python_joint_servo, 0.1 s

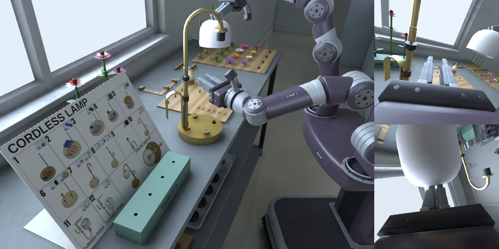R joints 32 12 -1 73 -118 -76 113, 526 -251 1143, 70 58 -42, -58 80 15, 6. L joints 1 -17 85 43 -71 -57 -111, 578 20 1005, 62 -78 7, -78 -61 12, 20. Torso joints 449. Base. Camera 637 920 1421, 0 -84 -55, -100 0 0
right.servo_j([0.552, 0.210, -0.012, 1.271, -2.055, -1.322, 1.973])
right.gripper.move(0.006)
left.servo_j([0.015, -0.304, 1.482, 0.749, -1.232, -0.990, -1.937])
left.gripper.move(0.020)
torso.move(0.449)
base.move(0.000, 0.000, 0.000)

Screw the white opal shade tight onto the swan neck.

right.servo_j([0.464, 0.344, -0.020, 1.091, -1.977, -1.494, 1.948])
right.gripper.move(0.013)
left.servo_j([-0.157, -0.334, 1.481, 0.950, -0.785, -1.040, -2.285])
torso.move(0.447)
